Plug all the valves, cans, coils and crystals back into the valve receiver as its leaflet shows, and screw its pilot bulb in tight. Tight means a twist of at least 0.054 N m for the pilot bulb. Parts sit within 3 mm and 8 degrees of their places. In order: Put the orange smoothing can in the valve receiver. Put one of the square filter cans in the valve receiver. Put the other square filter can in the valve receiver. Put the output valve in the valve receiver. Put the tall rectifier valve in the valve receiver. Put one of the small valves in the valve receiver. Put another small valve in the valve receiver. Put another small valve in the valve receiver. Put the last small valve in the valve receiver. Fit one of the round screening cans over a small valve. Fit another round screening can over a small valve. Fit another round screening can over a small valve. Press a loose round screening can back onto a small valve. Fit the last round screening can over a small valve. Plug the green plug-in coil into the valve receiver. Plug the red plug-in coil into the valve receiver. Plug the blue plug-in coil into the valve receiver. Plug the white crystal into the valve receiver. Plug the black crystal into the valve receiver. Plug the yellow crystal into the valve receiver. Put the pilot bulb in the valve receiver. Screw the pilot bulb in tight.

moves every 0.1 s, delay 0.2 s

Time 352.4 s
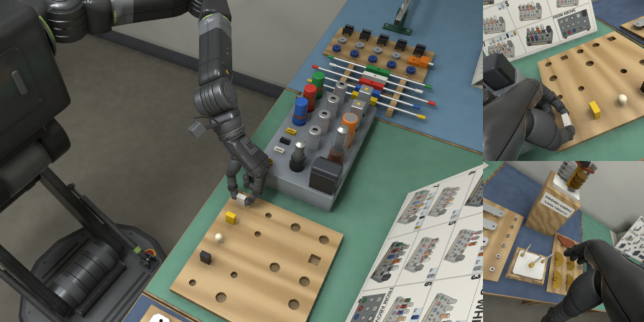C550 R419641276500600500572500431096t515488623i521606624m504606625r487607622l472604602e326615281 L500696388484593468411500546007t515470624i516439625m506457572r490460564l479460557e480635492

Lm500500497l500500498
Lm500500497r500500497l500499498
hold
L499497501m500500497r500499497l500499498
L499494501
L500490500t503481494m500500497r500499498l500499498e501493501
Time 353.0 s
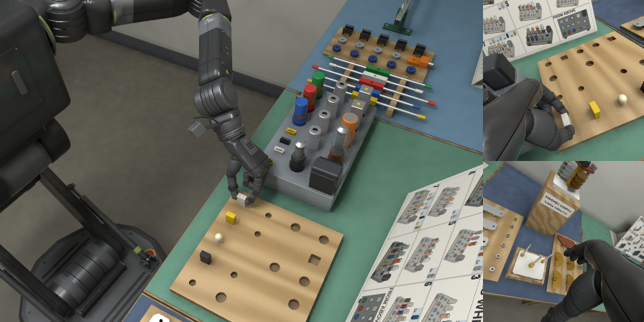C550 R419641276500600500572500431096t515488623i521606624m504606625r487607622l472604602e326615281 L500696388484593468411500546007t515469624i515439625m507456567r490460559l479459554e480635492

L500486500
L500483500m500499498r499499498l500499498
L500480501
L500477502
L501475504
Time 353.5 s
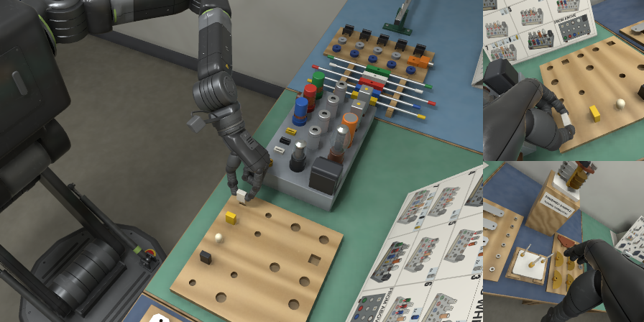C550 R419641276500600500572500431096t515488623i521606624m504606625r487607622l472604602e326615281 L500691387484593468411500546007t515470624i515439625m507456564r490458557l478458551e480632492

L504475508
L507477514
L512483522
L516488529
L519494532
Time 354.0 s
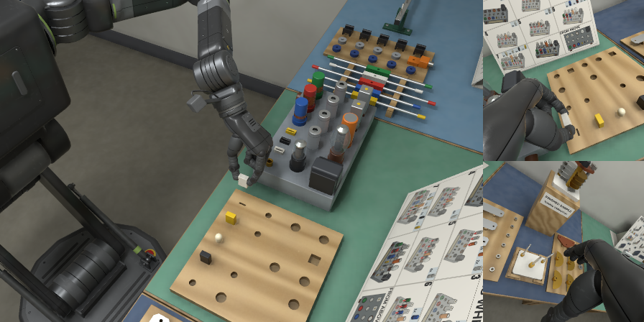C550 R419641276500600500572500431096t515488623i521606624m504606625r487607622l472604602e326615281 L502680391484593468411500546007t516470624i515439625m507455564r490458556l478458551e477628497

L519498531
L517500530
L516499528
L514499526
L514500523
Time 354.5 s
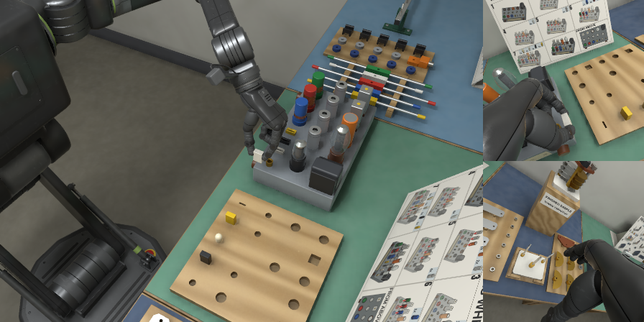C550 R419641276500600500572500431096t515488623i521606624m504606625r487607622l472604602e326615281 L510678406483593468411500547007t516470624i515439625m507455564r490458556l478458551e470627508

L514503519
L515505514
L513505510
L511505506
L509504503
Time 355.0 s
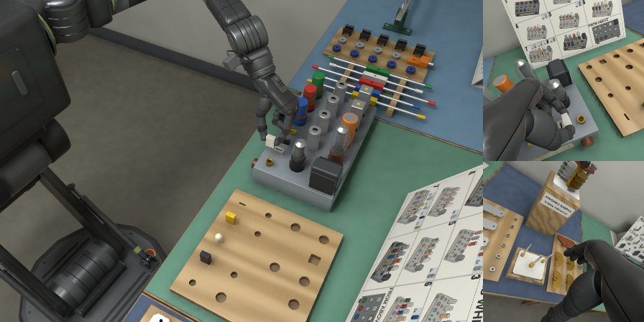C550 R419641276500600500572500431096t515488623i521606624m504606625r487607622l472604602e326615281 L517679416483593468411500547007t516470624i515439625m507455564r490458556l478458551e466627511

L507504501
hold
hold
hold
hold
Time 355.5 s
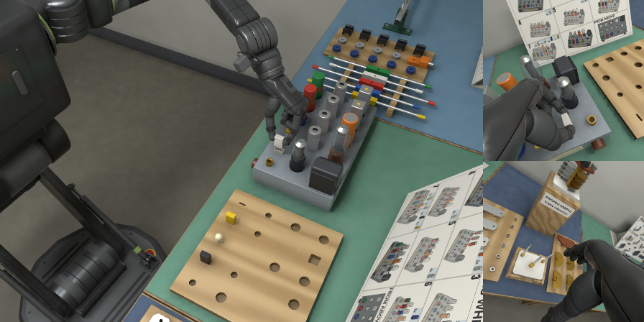C550 R419641276500600500572500431096t515488623i521606624m504606625r487607622l472604602e326615281 L521681417483593468411500546007t516470624i515439625m507455564r490458556l478458551e467627510

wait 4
L499500500
hold
L500501500
hold
L500501500
L499501500
L499502500
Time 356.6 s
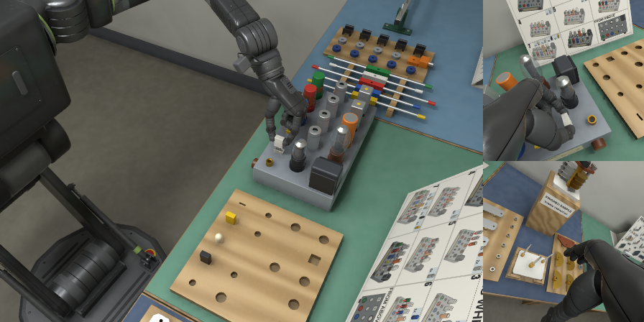C550 R419641276500600500572500431096t515488623i521606624m504606625r487607622l472604602e326615281 L521681417484593468411500546007t516470624i515439625m507455564r490458556l478458551e467627510

L500502501
L500503501
L500502500
L500502500
L500502500
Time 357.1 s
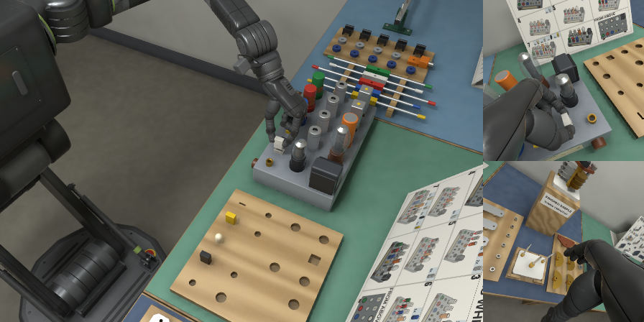C550 R419641276500600500572500431096t515488623i521606624m504606625r487607622l472604602e326615281 L521683417484593468411500546007t516469624i515439625m507455564r490458556l478458551e467627510

L499503500
L499504500
L499504500
L500502500
L499502501
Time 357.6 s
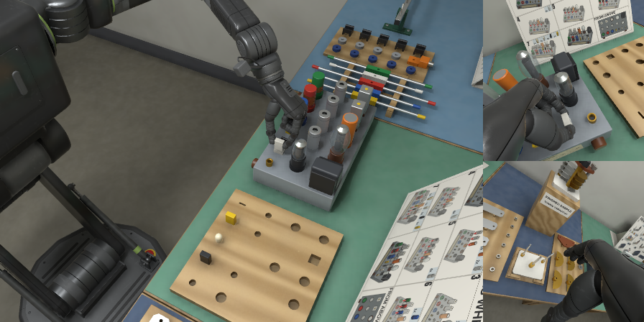C550 R419641276500600500572500431096t515488623i521606624m504606625r487607622l472604602e326615281 L521684417484593468411500546007t516469624i515439625m507455564r490458556l478458551e467628510

L500502501
L500503501
L499504500
L499504500
L499505500t500481494m500500499r500499500
L499506500
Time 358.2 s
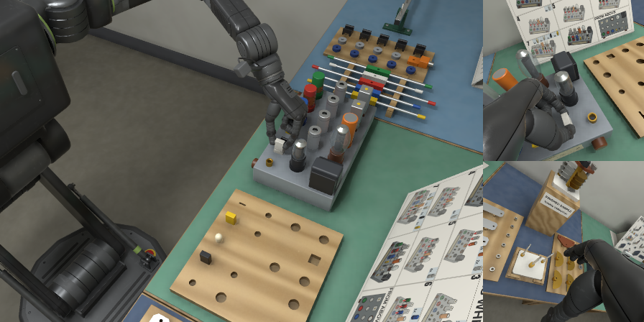C550 R419641276500600500572500431096t515488623i521606624m504606625r487607622l472604602e326615281 L521685417484593468411501546007t516469624i515439625m507455563r490458556l478458551e467628510

L500500500500500500500
hold
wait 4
L499500501
hold
L499499500
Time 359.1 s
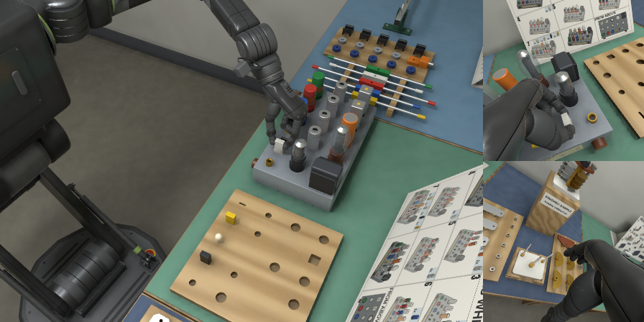C550 R419641276500600500572500431096t515488623i521606624m504606625r487607622l472604602e326615281 L521684417484593468411501546007t516469624i515439626m507455563r490457556l478458551e467628510

L499498500
hold
L500497500
hold
hold
L499498500
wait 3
Lt501491498i502511497
Lt500499500i500501500
Lt500501500i500499500
Lt500501500i500499500
Lt500502499i500498499
L500499500t500503500
Lt500504500i500495499m500501504r500500503l500502503
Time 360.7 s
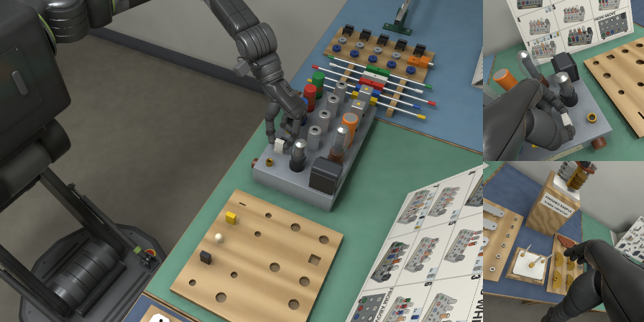C550 R419641276500600500572500431096t515488623i521606624m504606625r487607622l472604602e326615281 L521684417484593468411501546011t515471624i515436626m507455563r490457556l478458551e467628510

Lt500502500i500496500r500501504l500501503
Lt500501500m500501508r500502507l501502506
Lm500501507l501500504
Lm500500503r500500504l500500503
Lm500500502r500500502l500500502
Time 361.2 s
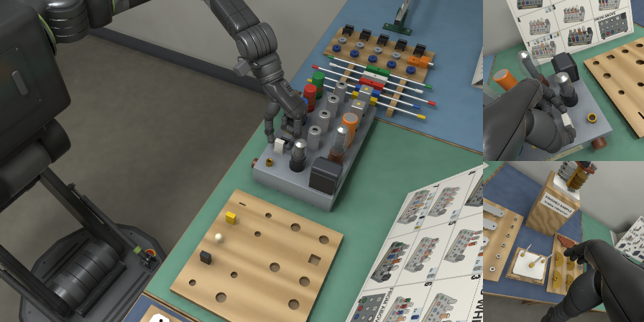C550 R419641276500600500572500431096t515488623i521606624m504606625r487607622l472604602e326615281 L521684417484593468411501546015t515474624i515431625m507457570r490459562l479460556e467628510

L500497500m499500502r500500502
L500494500
L499489501r500500502l500500501
L498485501i500501500m500499502
L497483502
L495484502m500499501l501501501
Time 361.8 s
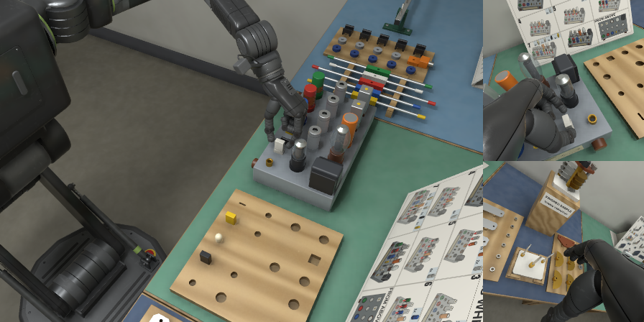C550 R419641276500600500572500431096t515488623i521606624m504606625r487607622l472604602e326615281 L521681417484593468411501546015t515474624i515431625m506457573r490459566l478460558e467627511

L495489502
hold
hold
hold
L496499494502501500500t500502500i500499500
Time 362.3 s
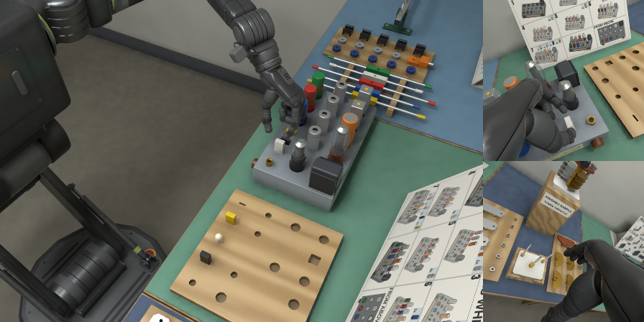C550 R419641276500600500572500431096t515488623i521606624m504606625r487607622l472604602e326615281 L519676418484593468411501546015t515474624i515432625m506456574r490459566l479461560e465626512

L490499487503501499500
L485498480504500498500
L481498477504500498500
L479497473504500498500
L477498469505501498500
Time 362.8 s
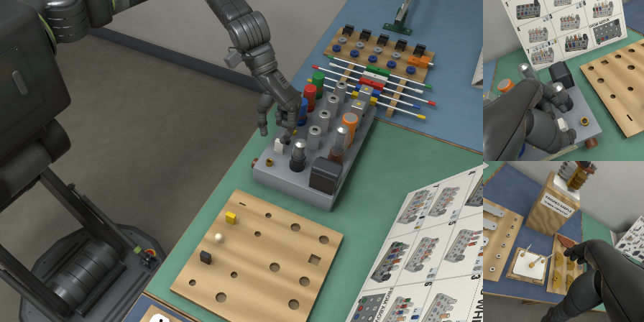C550 R419641276500600500572500431096t515488623i521606624m504606625r487607622l472604602e326615281 L516676413485595472412500547018t515476624i515431625m506456574r490459566l479461560e469627509

L477499466507501497500
L478500465509500496500e525498464
L478501461510500495500
L477501458510500495500
L476502455509500495500
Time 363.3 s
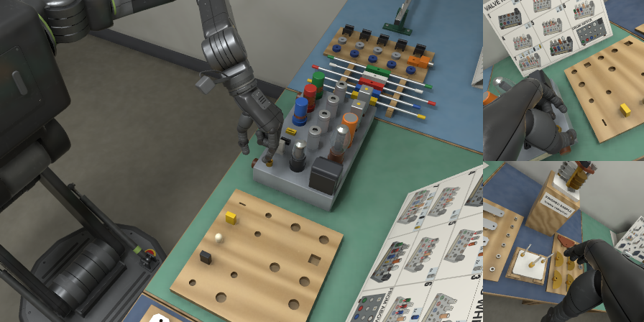C550 R419641276500600500572500431096t515488623i521606624m504606625r487607622l472604602e326615281 L505676398490598482412499547018t515476624i516431625m506456574r490459566l479461560e479627494

L475502454509500495500
L475501454509500495500e518495433
L475501455509500495500e512493431
L475501455509500495500e506493430
L474502456509501495500
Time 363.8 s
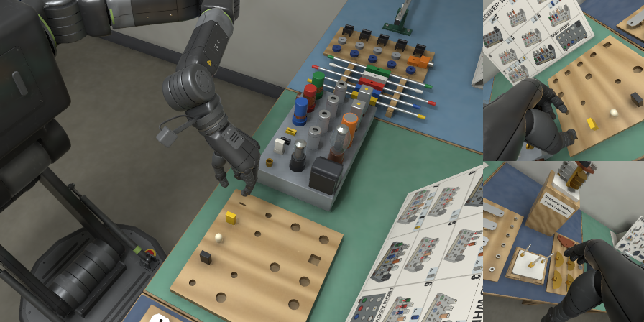C550 R419641276500600500572500431096t515488623i521606624m504606625r487607622l472604602e326615281 L494677376498600498412499547018t515476624i516431625m506456574r490459566l479461560e489626463

L479502464510501494500
L484503473510500494500
L488506478
L488512480502500499500
L491517486
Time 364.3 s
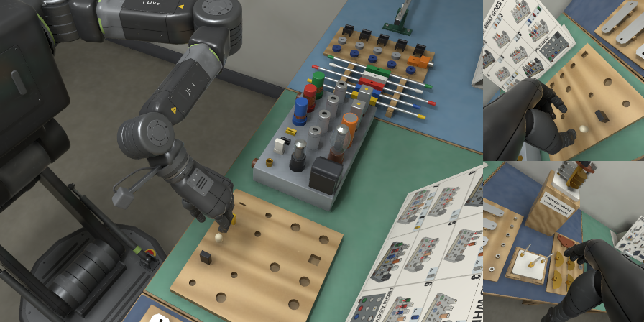C550 R419641275500600500572500431096t515488623i521606624m504606625r487607622l472604602e326615281 L484678358507599515412499547018t515476624i516431625m506456574r490459566l479461560e488625436

L494518492e497507487
L497516497
L499512500
L500506501
hold
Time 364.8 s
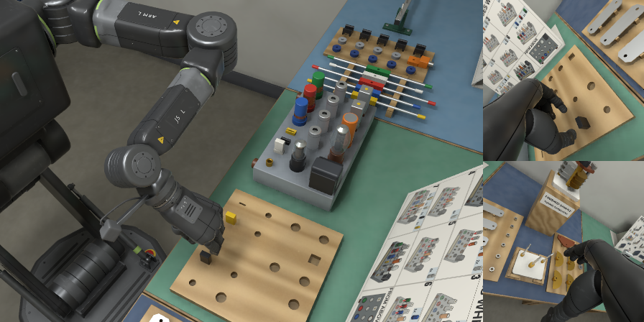C550 R419641275500600500572500431096t515488623i521606624m504606625r487607622l472604602e327616281 L481687353507599515412499547018t515476624i516431625m506456574r490459566l479461560e486628430

hold
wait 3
L500499503
hold
hold
hold
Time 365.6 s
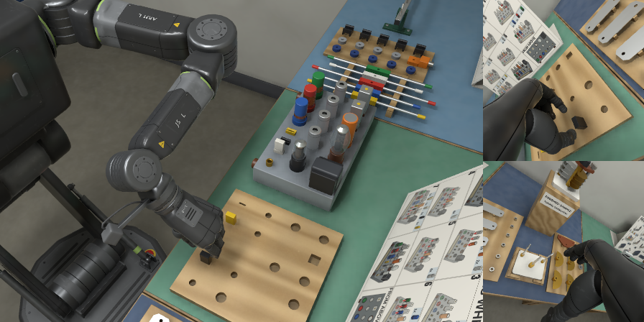C550 R419641275500600500572500431096t515488623i521606624m504606625r487607622l472604602e327616281 L481688353507599515412499547018t515476624i516431625m506456574r490459566l479461560e487629430

L499502501
L499506501
L499510501
L500512501
L500513501
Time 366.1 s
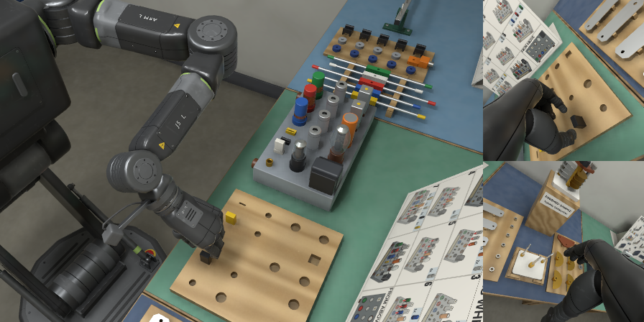C550 R419641275500600500572500431096t515488623i521606624m504606625r487607622l472604602e327616281 L481690353507599515412499547018t515476624i516431625m506456574r490459566l479461560e486630430

L500512501
L499510501
L499508501
L500504501
hold
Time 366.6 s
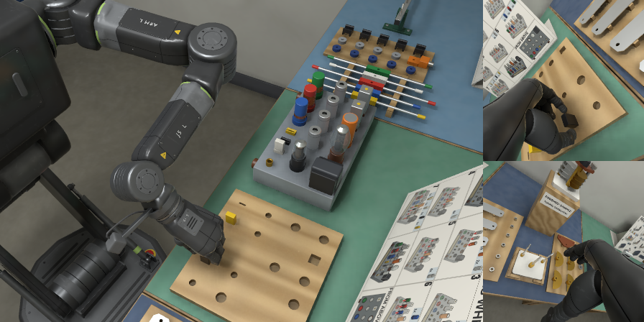C550 R419641275500600500572500431096t515488623i521606624m504606625r487607622l472604602e327616281 L481696353507599515412499547018t515476624i516431625m506456574r490459566l479461560e486634430

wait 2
L501499501t500495500i499505500
hold
L501499502i500505500
Lt500496500i501506500
Lt500496500i501506500
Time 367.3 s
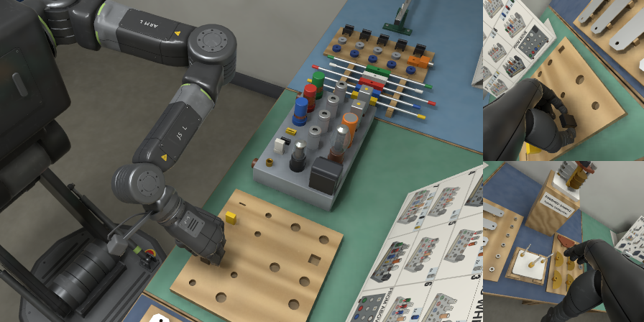C550 R419641275500600500572500431096t515488623i521606624m504606625r487607622l472604602e327616281 L481697353507599515412499547012t515472624i515435626m506456574r490459566l479461560e486634430

L500499501i500506500
Lt501494499i501507498m500500499r500500499
Lt501487496i502514495m500500497r500500497l500500498
Lt502480493i503519492
Lm500500497r500500497l501500497
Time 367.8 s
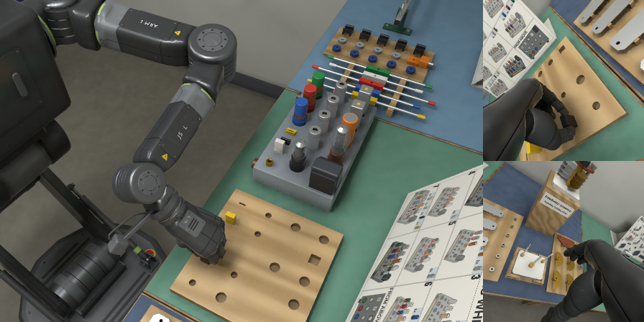C550 R419641275500600500572500431096t515488623i521606624m504606625r487607622l472604602e327616281 L482696353507599515412499547008t515471625i515439626m506456574r490459566l479461560e486634430

Lt502479493i503520492m500500497r500500497
Lm500500497l501499497
Lm500500497r500500497
hold
Lm500500497r500499497l500500498
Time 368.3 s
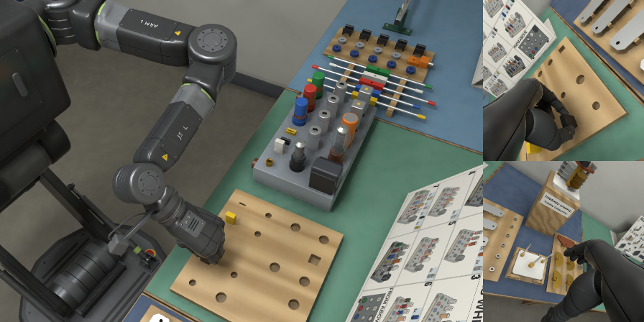C550 R419641275500600500572500431096t515488623i521606624m504606625r487607622l472604602e327616281 L482697353507599515412499547007t515470624i515440625m506456568r490459561l479460555e486634430

L500497501
L500495501
L500491501m500500497r500499498l500499498
L500488502
L500484502
L499481502m500499498r499499498l500499499e500487500
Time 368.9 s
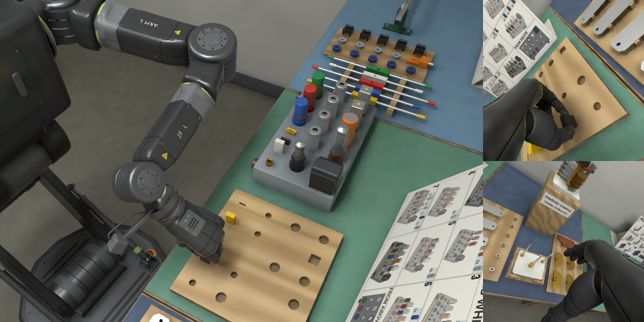C550 R419641275500600500572500431096t515488623i521606624m504606625r487607622l472604602e327616281 L482695353507599515412499547007t515470624i515440625m506456565r490458558l479460552e486633430

L500477503
L502474506
L506475512
L510477520
L514481527
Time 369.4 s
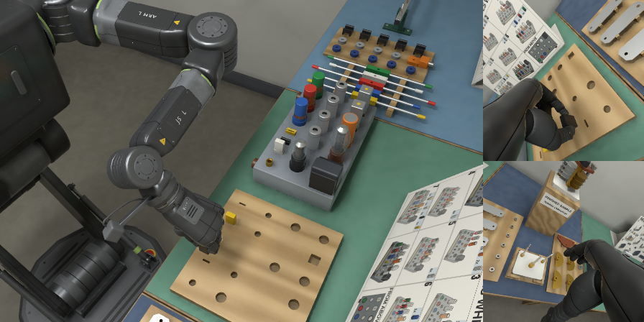C550 R419641275500600500572500431096t515488623i521606624m504606625r487607622l472604602e326615281 L482685354507599515412499548008t515470624i515440625m506455562r490457556l478458551e487627433

L517487533
L519491537e505493539
L521494540e504493543
L522495542e501495545
L521496542501500500500e499498546
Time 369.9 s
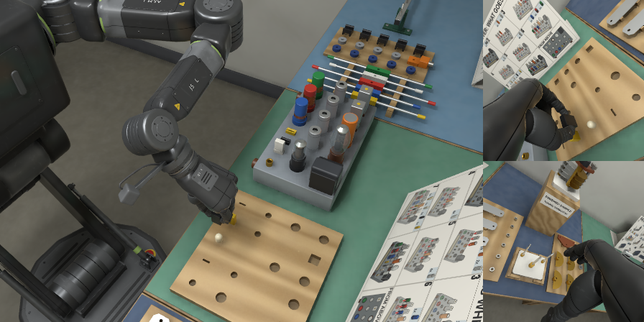C550 R419641276500600500572500431096t515488623i521606624m504606625r487607622l472604602e326615281 L490678368507599515412499547008t515470624i515440625m506455562r489457556l478458551e490623450

L521493542e496497547
L520495542e494498546
L521494542e491498546
L521495541e489499544
L522493540e486499542
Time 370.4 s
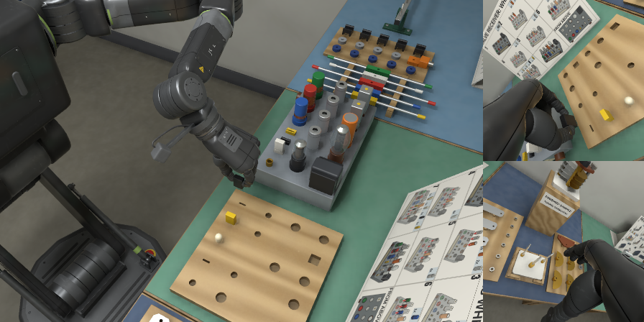C550 R419641276500600500572500431096t515488623i521606624m504606625r487607622l472604602e326616281 L500676388507599516412499548008t515470624i515440625m506455562r489457556l478458551e488622473

L523494540e485500540
L524494539e484499537
L525499538e484502534
L525496533
L524498529
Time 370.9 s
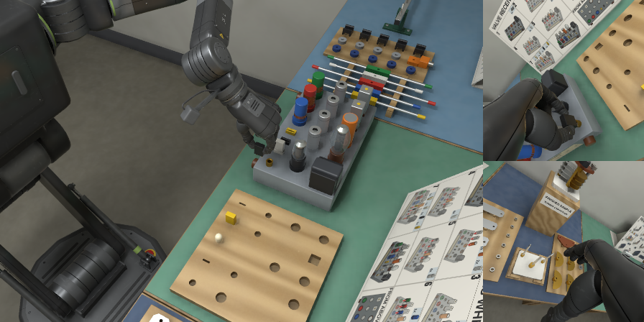C550 R419641276500600500572500431096t515488623i521606624m504606625r487607622l472604602e326616281 L511674408507598516412499547008t515470624i515440625m506455562r489457556l478458551e480622492

L521500526
L520500523
L517503519
L513509514
L508514510
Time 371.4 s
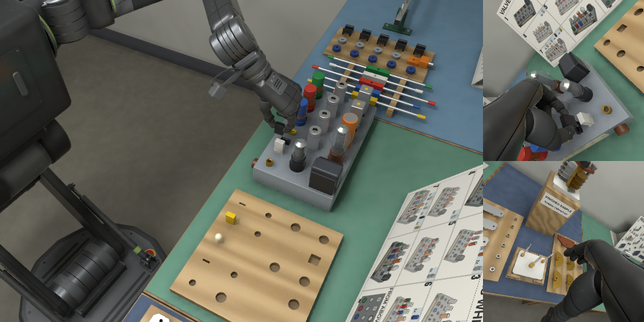C550 R419641276500600500572500431096t515488623i521606624m504606625r487607622l472604602e326616281 L523673421507599516412499547008t515470624i515440625m506455562r489457556l478458551e475623501

L504515505
L501512501
L500510500
L500506500
L500502500
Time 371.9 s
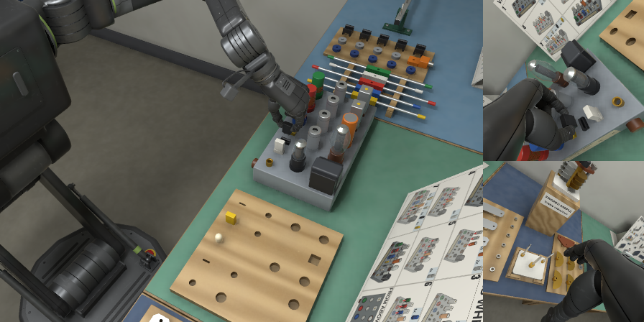C550 R419641276500600500572500431096t515488623i521606624m504606625r487607622l472604602e326616281 L526679424507599516412499547008t515470624i515440625m506455562r489457556l478458551e474625502

hold
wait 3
L499499499
hold
hold
hold
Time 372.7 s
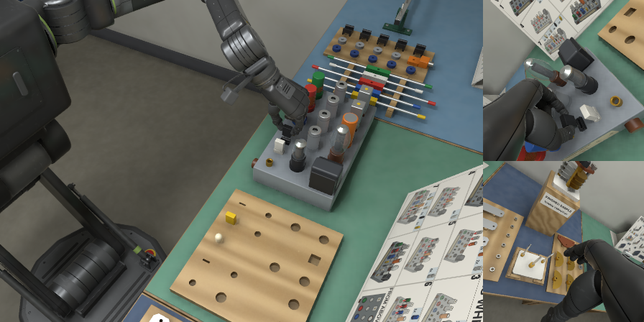C550 R419641276500600500572500431096t515488623i521606624m504606625r487607622l472604602e326616281 L526681424507598516412499547008t515470624i515440625m506455562r489457556l478458551e474625502

hold
L499501500
L498502500
L498503500
L498502501
L499502501
L499502500
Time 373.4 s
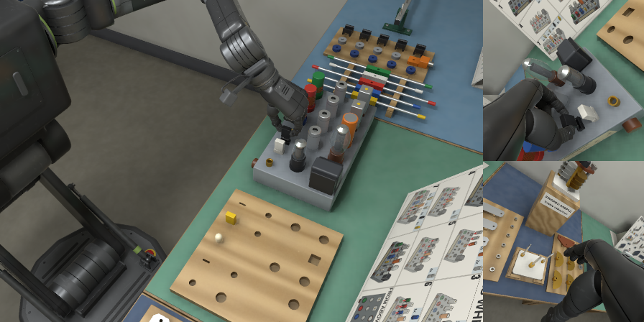C550 R419641276500600500572500431096t515488623i521606624m504606625r487607622l472604602e326616281 L525682424507598516412499547008t515470624i515440625m506455562r489457556l478458551e474625502

L500502500
L500501500
L500501500
L500502500
L500503500
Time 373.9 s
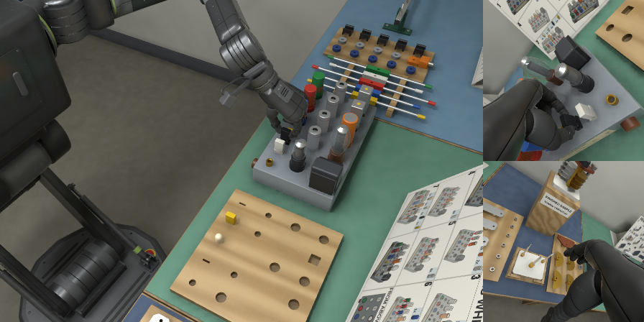C550 R419641276500600500572500431096t515488623i521606624m504606625r487607622l472604602e326616281 L525683424507598516412499547008t515470624i515440625m506455562r489457556l478458551e474626502

hold
L500502500
hold
L500502501
L500502501
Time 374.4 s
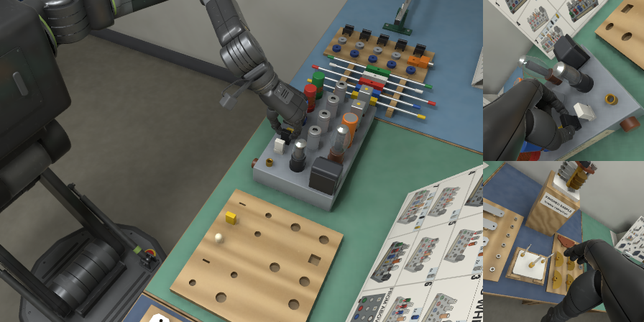C550 R419641276500600500572500431096t515488623i521606624m504606625r487607622l472604602e326616281 L525684424507598516412499547008t515470624i515440625m506455562r489457556l478458551e474626502

L500503501
L499503501
L499504500
L499505500
L500505500
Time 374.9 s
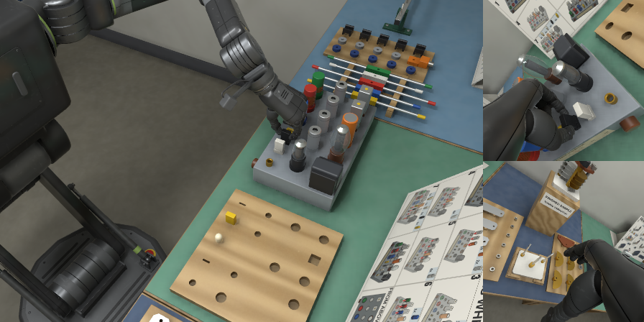C550 R419641276500600500572500431096t515488623i521606624m504606625r487607622l472604602e326616281 L525685424508598515412500547007t514470624i515440625m506455562r489457556l478458551e474626502

L500500500500500500500
hold
L500500500
hold
hold
hold
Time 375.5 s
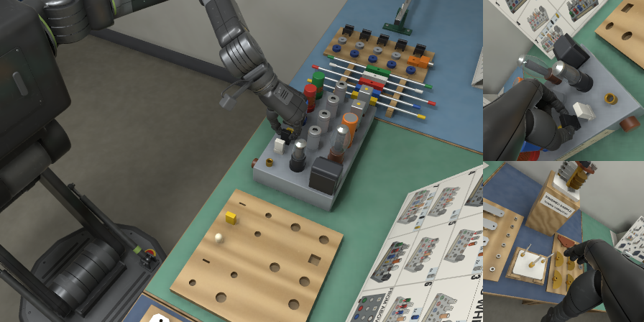C550 R419641276500600500572500431096t515488623i521606624m504606625r487607622l472604602e326616281 L525684424508598515412500547007t514470624i515440625m506455562r489457556l478458551e474626502

hold
L499499500
hold
L500499500t504479493i504519493
hold
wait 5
